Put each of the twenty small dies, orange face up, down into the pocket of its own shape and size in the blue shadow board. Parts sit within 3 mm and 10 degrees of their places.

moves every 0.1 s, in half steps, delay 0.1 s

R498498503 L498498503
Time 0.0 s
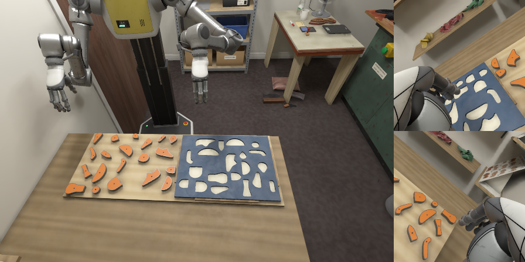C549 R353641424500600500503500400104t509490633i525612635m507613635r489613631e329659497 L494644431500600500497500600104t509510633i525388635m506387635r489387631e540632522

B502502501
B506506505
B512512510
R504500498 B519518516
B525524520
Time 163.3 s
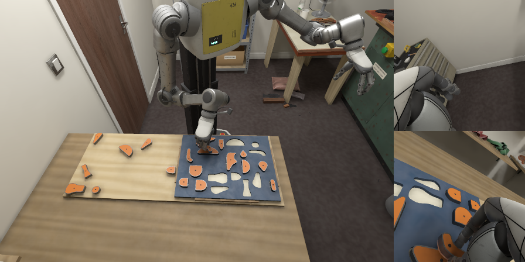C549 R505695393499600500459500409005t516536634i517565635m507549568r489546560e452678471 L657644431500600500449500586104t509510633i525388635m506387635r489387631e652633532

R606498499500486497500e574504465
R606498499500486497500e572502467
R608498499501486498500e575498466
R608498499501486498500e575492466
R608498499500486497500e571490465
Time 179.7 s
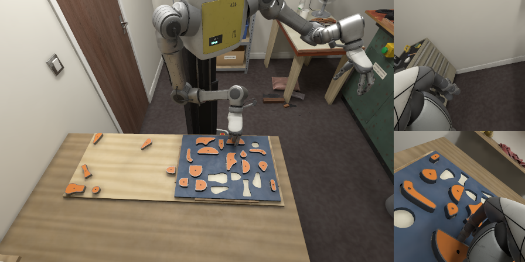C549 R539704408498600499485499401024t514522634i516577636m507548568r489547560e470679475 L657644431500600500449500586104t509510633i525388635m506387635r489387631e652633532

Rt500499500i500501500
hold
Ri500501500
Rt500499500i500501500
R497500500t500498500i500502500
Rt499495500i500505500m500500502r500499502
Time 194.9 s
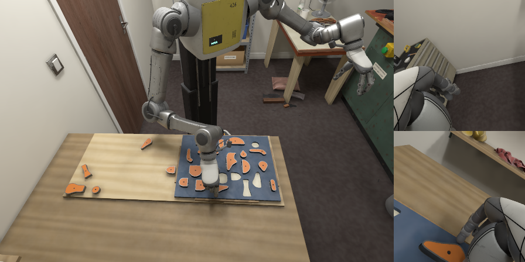C549 R510702344510599496494496400025t514522634i517578636m507548569r489545560e441669431 L656644431500600500449500586104t509510633i525388635m506387635r489387631e652633532

R494466505500502500500t500498500i500504500m500500507r500500507
R486468512500506500500m500500507r500499506
R473474522500516500500t500497500m500500505r500499505
R460480533502524501500m500500504
R450488540503530502500
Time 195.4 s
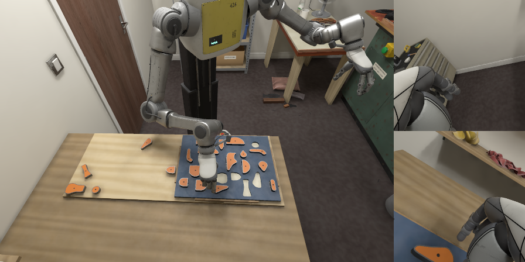C549 R507695346510599495489496401028t514521634i517582636m507547578r489544569e440668431 L656644431500600500449500586104t509510633i525388635m506387635r489387631e652633532

R443494547503536502500r500500501
R436498552502540504500e497516545
R435498554502540504500e497514545
R436500552503540502500e501512546
R436502552503540502500e505512546
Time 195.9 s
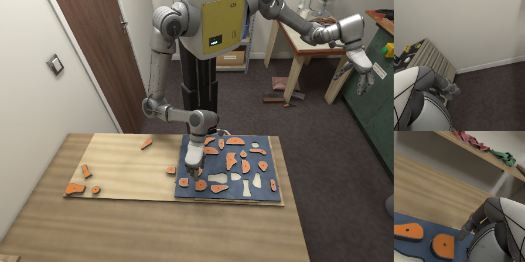C549 R492693359507600494458497409029t514520634i517582636m507547580r489543571e438672443 L656644431500600500449500586104t509510633i525388635m506387635r489387631e652633532

R436502552503542502500e507512545
R435500551502542504500
R435500551502540504500
R436502552503540502500e528514553
R436500552503540502500e537514555
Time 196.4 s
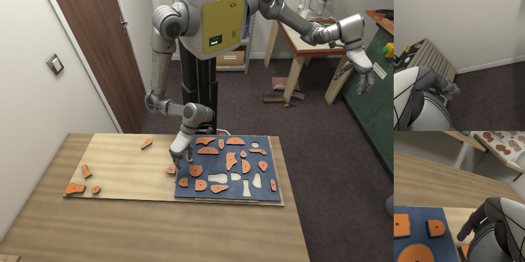C549 R475693372504600493428498431029t514520634i517582636m507547580r489543571e439675457 L656644431500600500449500586104t509510633i525388635m506387635r489387631e652633532

R435500554505540504500
R433502553505540504500
R436502549503540502500e535508544
R435502551503542500500e561510548
R436500552504542501500e571508545
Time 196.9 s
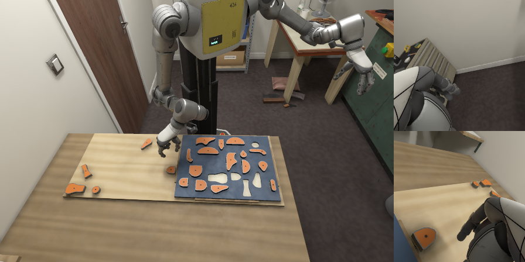C549 R458693386501600495408499461029t514520634i517582636m507547580r489543571e446677471 L656644431500600500449500586104t509510633i525388635m506387635r489387631e652633532

R435500554503540502500e567504537
R436502552503540502500e563504529
R435502551503540502500e560502520
R433502553504540501500e556500509
R437502551504540501500e548500503
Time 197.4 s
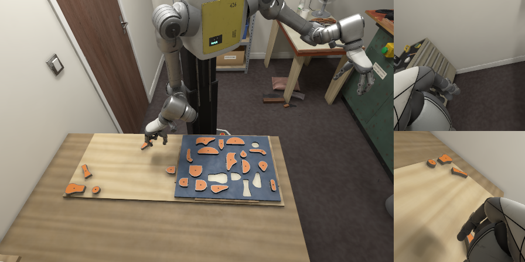C549 R441693399501600497400501497029t514520634i517582636m507547580r489543571e463679481 L657644431500600500449500586104t509510633i525388635m506387635r489387631e652633532

R444504545503536502500e538500499
R451508539503530502500e527498498
R460512530503522502500e514500498
R473512520502516501500e504500501
R483512512502510501500e498500503
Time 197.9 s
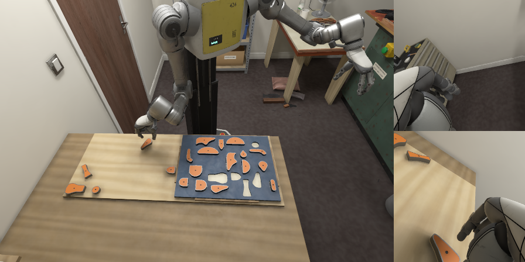C549 R428694410501600500403501526029t514520634i517582636m507547580r489543571e472678481 L657644431500600500449500586104t509510633i525388635m506387635r489387631e652633532

R490510507e495500504
R495506504500502500500e497500500
hold
hold
hold
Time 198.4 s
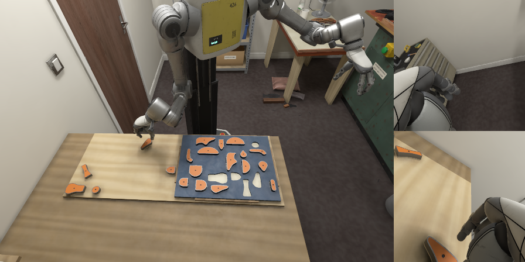C549 R426696412500600500405500531029t514520634i517582636m507547580r489543571e471678482 L656644431500600500449500586104t509510633i525388635m506387635r489387631e652633532

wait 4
R496518502e487498510
R496534502e474498521
R499540502e469496522
R499536502e468496519
R497526500e473498512
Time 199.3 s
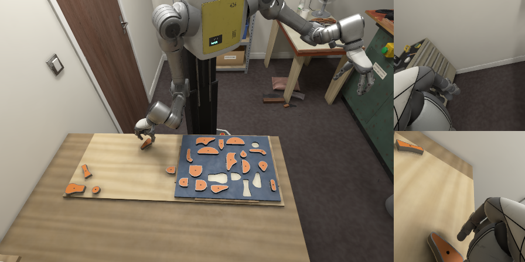C549 R426702412500600500405500531029t514520634i517582636m507547580r489543571e467678486 L656644431500600500449500586104t509510633i525388635m506387635r489387631e652633532

R497518500e480498507
hold
hold
hold
Rt501503500i500496500
Rt501506501i500493500
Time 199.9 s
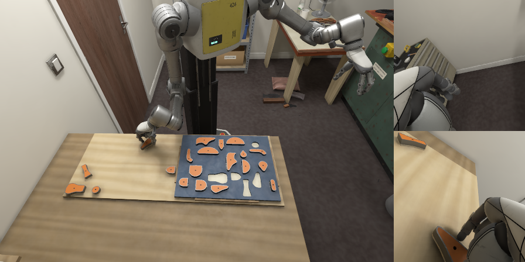C549 R426706412500600500405500531029t514520634i517582636m507547580r489543571e463677488 L656644431500600500449500586104t509510633i525388635m506387635r489387631e652633532

Rt502509501i500490500
Rt501504500i500494500
Rt501505500i500495500
Rt500503499i500496499
Rt501508498i501492498m500500498r500500498
Rt501511497i501489497m500500496r500500497
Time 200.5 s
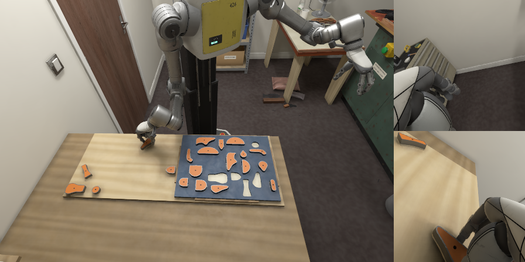C549 R426706412500600500405500531019t514526635i516574636m507547580r489543571e463677488 L656644431500600500449500586104t509510633i525388635m506387635r489387631e652633532

R499496502t501511498r500500497
R499490502t501511498m500500497r500500497e488500496
R497478500t501511498m500500497r500500497e497502490
R497466500t500511498m500500497r500500497e527504480
R501462498500496500500t500511498m500500497r500501497e541506478
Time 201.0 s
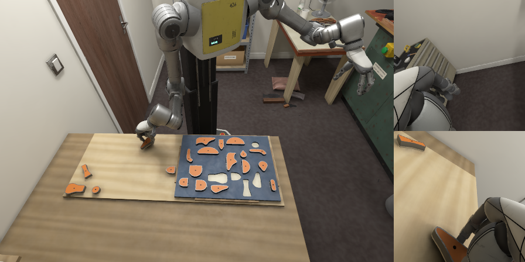C549 R426704412500600500405500531017t515527634i516573635m507547575r489544567e462677487 L656644431500600500449500586104t509510633i525388635m506387635r489387631e652633532

R508466496500492500500t500510498m500500497r500501497e532504484
R518474493502486501500t500510498m500500497r500501497e512500494
R526482489502478501500t500510498m500500497r500501497e492498504
R534488485500472500500t500511498m500500497e473498512
R542492481498466499500t500511498m500501497r500501498e458498516
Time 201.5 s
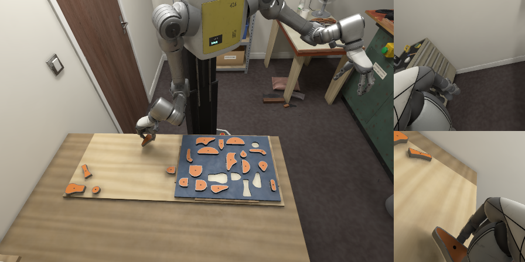C549 R430696410500600501402500521017t515527634i516573635m507547571r489545562e467678485 L657644431500600500449500586104t509510633i525388635m506387635r489387631e652633532

R546496479498462499500t500511498r500501499e445496514
R547498477500460500500t500511498e444494508
R547500477500462497500t500510498e460494503
R548500479500462497500t500511498e476496502
R548500479500460497500t500511498e483498500
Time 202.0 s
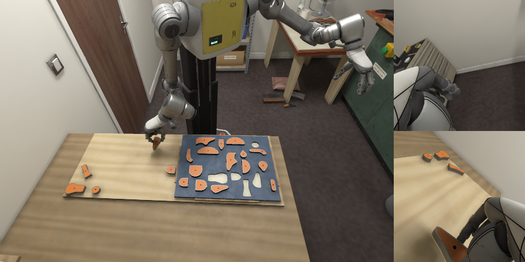C549 R442695405499600500401499487018t515527634i516573635m507548568r489546560e455677488 L656644431500600500449500586104t509510633i525388635m506387635r489387631e652633532

R548500479500460497500t500511498e484498498
R546500479500462497500t500511498e482498494
R546498479498462499500t500511498
R547498477498460499500t500511498
R547500477500460497500t500511498
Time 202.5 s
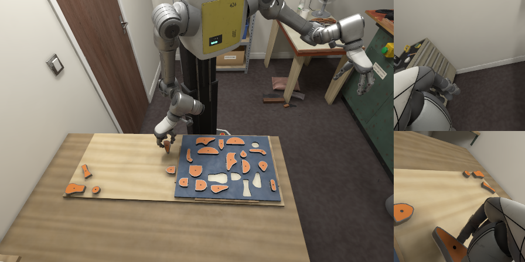C549 R456695399499600500412500453018t515527635i516573635m507548568r489546560e450676487 L656644431500600500449500586104t509510633i525388635m506387635r489387631e652633532

R547500477500462497500t500511497
R547498477498462499500t500511497
R548498479498462499500t500510497e475500476
R548500479500460497500t499510498e466498469
R546500479500460497500t499510498e462494461
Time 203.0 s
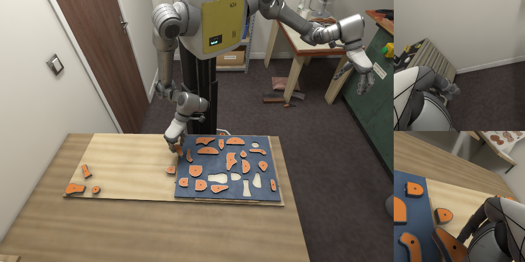C549 R469695392499600500434499425018t515527634i516573635m507548568r489546560e445676483 L657644431500600500449500586104t509510633i525388635m506387635r489387631e652633532

R544498478500462497500t499510498e467494460
R545498476500462497500t499511498
R548498476500460497500t499511498
R548498479500460497500t499511498
R547498480500462497500t499511498
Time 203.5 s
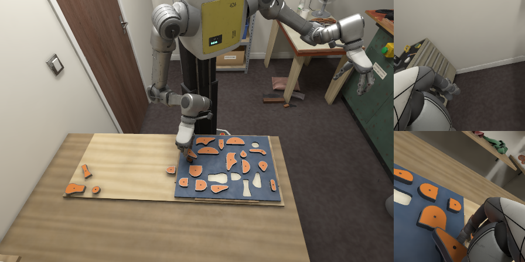C549 R482695386500600500465500406018t515527634i516573635m507548568r489546560e438675473 L656644431500600500449500586104t509510633i525388635m506387635r489387631e652633532

R547498477498462499500t499511498
R547498477498462499500t499511498
R547498477500462497500t499511498e482492447
R547498477501460498500t499511498e482490444
R548498476501460498500t499511497e489490444
